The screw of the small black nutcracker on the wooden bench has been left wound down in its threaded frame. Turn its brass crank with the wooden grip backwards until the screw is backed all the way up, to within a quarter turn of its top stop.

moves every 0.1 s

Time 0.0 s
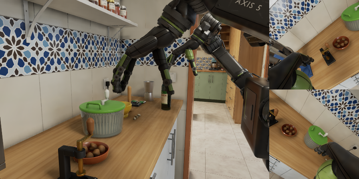C510 R545517456499600500406499533096t515488623i521606624m504606625r487607622l472604602e598484518 L504519365501600500595499468096t515512623i521394624m504394625r487393622l472396602e577505312

R501499501 L501499501
Lt507496501i500497499m500499500
Lt537474501i501491496m500491499r500496499
Lt558443487i503475486m500478495r499487495l497496497
Lt550418467i505470479m500461483r497472485l494491493
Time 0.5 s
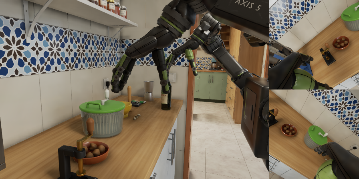C510 R545517456500600500406500533096t515488623i521606624m504606625r487607622l472604602e598484518 L504519365501600500595499468089t552488624i522385620m504383624r487388620l471395602e577505312

Lt510412453i505472478m500465479r496470480l490484486
Lt485439464i503484485r496479484l491484485
Li501495495m501491491r498491492l494492492
Lt488491496i500499499m501499499
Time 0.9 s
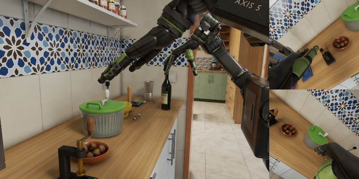C510 R545517456500600500406500533096t515488623i521606624m504606625r487607622l472604602e598484518 L504519365501600500595499468033t563401577i527358599m504348603r483358601l462381590e577505312

Lt494502506i501510509m500523516r500512510l499501501
Lt491511513i502516513m500581519r503561521l503525513
Lt484517516i502527518m501606480r507599491l512566505
Lt477518511m501581443r507586449l516577471
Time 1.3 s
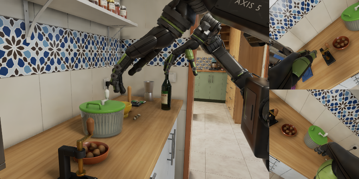C510 R545517456500600500406500533096t515488623i521606624m504606625r487607622l472604602e598484518 L504519365501600500595499468004t553406587i528371611m504403626r484397621l464397601e577505312

Lt484512506i501513507r505543442l510551452
Lt490506502i500506503r501507467l507515462
Lm500499493
Lt499502500m500499497r500499495l501499495
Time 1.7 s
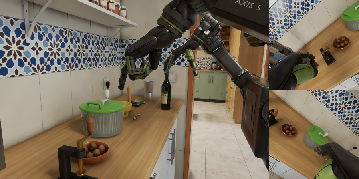C510 R545517456500600500406500533096t515488623i521606624m504606625r487607622l472604602e598484518 L504519365501600500595499468000t533421595i529390621m505460565r490464562l478463558e577505312

L500500504500499500500l500499496
L497502508500498500500r500500498l500499498
L491507516500496499500r500499499l500500499
L485513526499494498500
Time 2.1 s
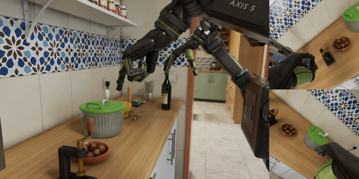C510 R545517456500600500406499533096t515488623i521606624m504606625r487607622l472604602e598484518 L502521368502600500596498471000t533422595i529390621m505460564r490463559l478462555e576502314

L481519533499492498500
L479524537500490498500
L480528535500490498500
L484529528500491499500
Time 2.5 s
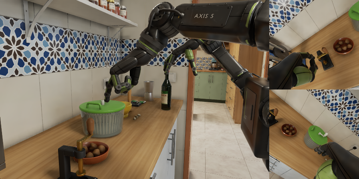C510 R545517456500600500406500533096t515488623i521606624m504606625r487607622l472604602e598484518 L492532383506600499599494484000t533422595i529390621m505460564r490462558l478463555e568492326

L490524518500493499500
L495516509500495499500
L499508504
L501502502
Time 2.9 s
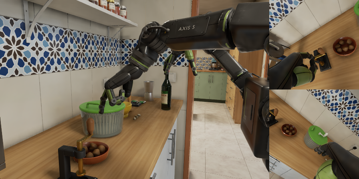C510 R545517456500600500406500533096t515488623i521606624m504606625r487607622l472604602e598484518 L489540388507600499599493492000t533422595i529390621m505460564r490462558l478463555e564490331

hold
hold
hold
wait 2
L502497501
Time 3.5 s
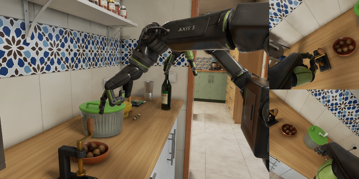C510 R545517456500600500406500533096t515488623i521606624m504606625r487607622l472604602e598484518 L489540389507600499599493492000t533422595i529390621m505460564r490462558l478463555e564490331

hold
hold
hold
L500509500
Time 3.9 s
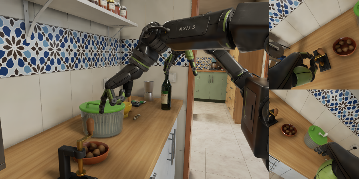C510 R545517456500600500406500533096t515488623i521606624m504606625r487607622l472604602e598484518 L489540389507600499599493492000t533422595i529390621m505460564r490462558l478463555e564490331

L498518500
L496522505
L495521510
L493516514
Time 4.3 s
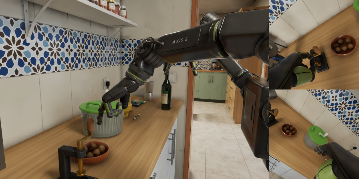C510 R545517456500600500406500533096t515488623i521606624m504606625r487607622l472604602e598484518 L486550391507600499599493492000t533422595i529390621m505460564r490462558l478463555e561491333

L490509515
L486503515
L483499514e484505513
L477498511e480511512
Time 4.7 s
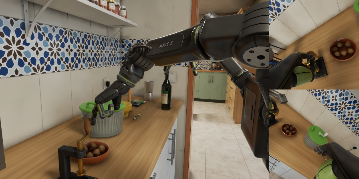C510 R545517456500600500406500533096t515488623i521606624m504606625r487607622l472604602e598484518 L479552397507600499599493492000t533422595i528392622m505460564r490462558l478463555e554492339

L471498507e479514512
L467498499e480516509
L466498491i501497499e483515508
L470498480
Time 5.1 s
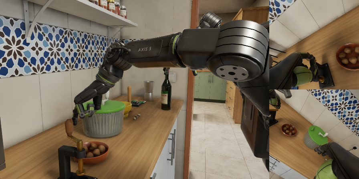C510 R545517456500600500406500533096t515488623i521606624m504606625r487607622l472604602e598484518 L464552395508600499599492491000t533422595i529391622m505460564r490462558l478463555e546498344

L476498472i500497498
L485498466i499497498
L494498462
L505499462
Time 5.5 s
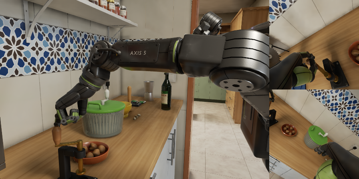C510 R545517456500600500406500533096t515488623i521606624m504606625r487607622l472604602e598484518 L458552382507600499599493491000t533422595i530389620m505460564r490462558l478463555e545502340

L515499465500499501500
L525498471
L533498478i498500500
L538499489
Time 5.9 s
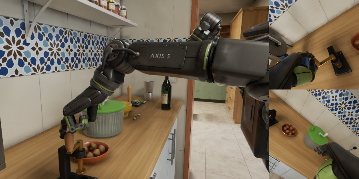C510 R545517456500600500406500533096t515488623i521606624m504606625r487607622l472604602e598484518 L470552368506600500599494492000t533422595i529386619m505460564r490462558l478463555e555505326

L540499498i498500501
L539499509i499501501
L535499519
L528499528i500505502
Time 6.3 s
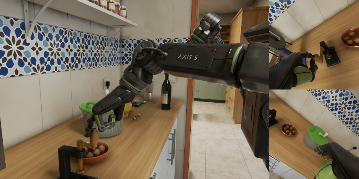C510 R545517456500600500406500533096t515488623i521606624m504606625r487607622l472604602e598484518 L485552373506600499600494493000t533422595i527385619m505460564r490462558l478463555e562508318

L521499534i501506503
L511499538i501506503e490485517
L501499539i502506503
L489499537i502504501
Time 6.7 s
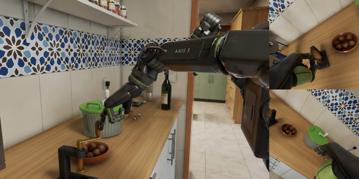C510 R545517456500600500406500533096t515488623i521606624m504606625r487607622l472604602e598484518 L488552389507600499599493493000t533422595i527392623m505460564r490462558l478463555e559501326

L480498533i502504501
L472498525i502499499
L466498516i501500500
L463498505i501496498
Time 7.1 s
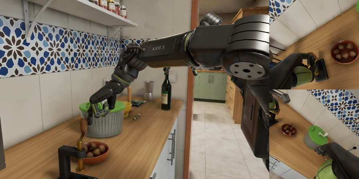C510 R545517456500600500406500533096t515488623i521606624m504606625r487607622l472604602e598484518 L474552399507600499599493492000t533422595i529396624m505460564r490462558l478463555e550497339

L463498495i501497499
L467498484
L472498475i500495498
L480498468i499494498
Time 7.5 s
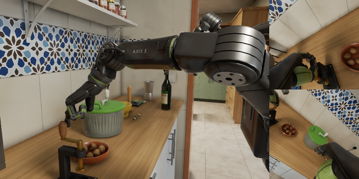C510 R545517456500600500406500533096t515488623i521606624m504606625r487607622l472604602e598484518 L460552390507600499599493492000t533422595i530394622m505460564r490462558l478463555e544500344

L489498464i499493498
L500498462
L511498463i498497499
L521499467i498498499
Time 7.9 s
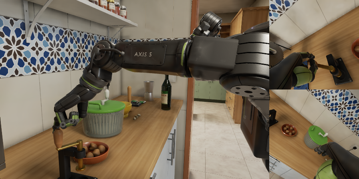C510 R545517456500600500406500533096t515488623i521606624m504606625r487607622l472604602e598484518 L461552374507600499599493492000t533422595i530386620m505460564r490462558l478463555e548504335

L529499474
L536499484i498501500
L540499494i498503501e521513473
L540499504i499504502
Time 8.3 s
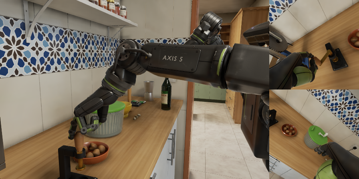C510 R545517456500600500406500533096t515488623i521606624m504606625r487607622l472604602e598484518 L476552368506600500600494492000t533422595i528385619m505460564r490462558l478463555e558508321

L537499514i499504502
L532499524i500505502
L525499531i500506502
L515499536i501507502
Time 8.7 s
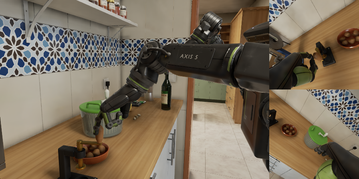C510 R545517456500600500406500533096t515488623i521606624m504606625r487607622l472604602e598484518 L488552378506600499600494493000t533422595i527389621m505460564r490462558l478463555e562508319

L506499539
L496499536i502504501
L488498530
L486498521i503500500
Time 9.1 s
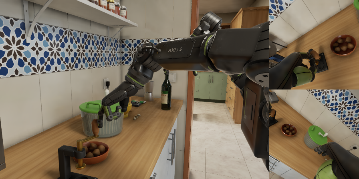C510 R545517456500600500406500533096t515488623i521606624m504606625r487607622l472604602e598484518 L486552392507600499599493493000t533422595i528395622m505460564r490462558l478463555e556499330

L488498514i502498500
L492498509i502496500
L495498505i501496499
L498499503
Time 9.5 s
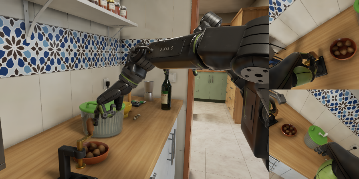C510 R545517456500600500406500533096t515488623i521606624m504606625r487607622l472604602e598484518 L482552396507600499599493492000t533422595i529395623m505460564r490462558l478463555e552498335

Li500498499
Li501495498
Li501494498
L501498500i501493498
L506494499i501492497
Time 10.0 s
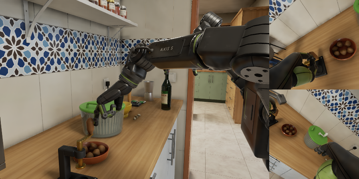C510 R545517456500600500406500533096t515488623i521606624m504606625r487607622l472604602e598484518 L482552396507600499599493492000t533422595i529395623m505460564r490462558l478463555e552498335

L512487497i501492497
L522474496i501493497
L531462496i500499500
L535457498i499502501e518492490
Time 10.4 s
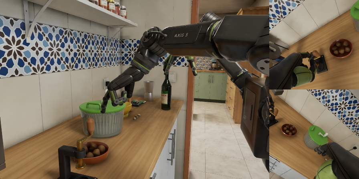C510 R545517456500600500406500533096t515488623i521606624m504606625r487607622l472604602e598484518 L492539395506600500600494492000t533422595i530387620m505460564r490462558l478463555e558495331

L534459499
L526470500
L516482501i500501500
L508492501
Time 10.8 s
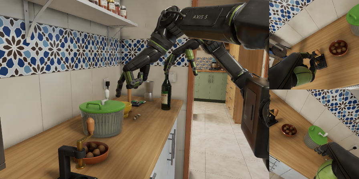C510 R545517456500600500406500533096t515488623i521606624m504606625r487607622l472604602e598484518 L501528395506600500599494492000t533422595i529390621m505460564r490462558l478463555e564492329

hold
L501498501
hold
hold
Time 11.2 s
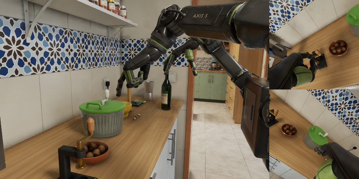C510 R545517456500600500406500533096t515488623i521606624m504606625r487607622l472604602e598484518 L501528395507600499599493492000t533422595i529390621m505460564r490462558l478463555e564492329

hold
R502499501
hold
hold
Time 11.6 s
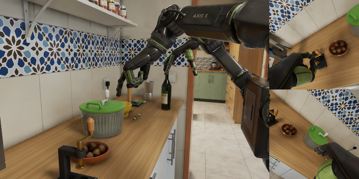C510 R545517456500600500406500533096t515488623i521606624m504606625r487607622l472604602e598484518 L501528395507600499599493492000t533422595i529390621m505460564r490462558l478463555e564492329

hold
hold
hold
hold
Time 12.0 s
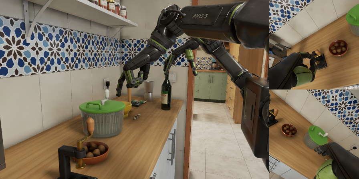C510 R545517456500600500406500533096t515488623i521606624m504606625r487607622l472604602e598484518 L501528395507600500599493492000t533422595i529390621m505460564r490462558l478463555e564492329

done
